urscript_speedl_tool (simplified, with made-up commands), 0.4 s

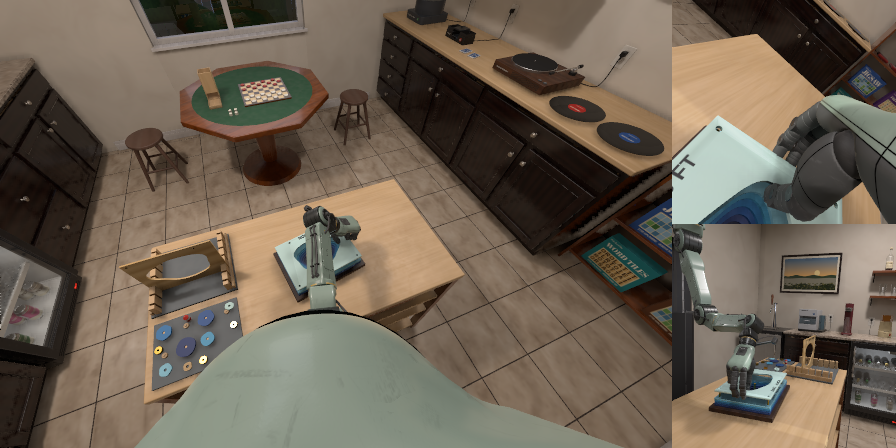R 34 871 572, -1 100 1, 86 0 50, 32, tips 20 28 149, 31 79 150, 8 80 149, -13 52 67. Base. Camera 954, 0 81 59, 100 0 0

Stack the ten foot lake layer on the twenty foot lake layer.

speedl(in_tool([0.000, 0.002, 0.014, 0.00, 0.00, 0.00]), a=5)
rq_move(217)
set_thumb([0.000, 0.000, 0.000])
set_index([0.000, 0.000, 0.000])
set_middle([0.000, 0.000, 0.000])
set_ring([0.000, 0.000, 0.000])
set_base([0.000, 0.000, 0.000])
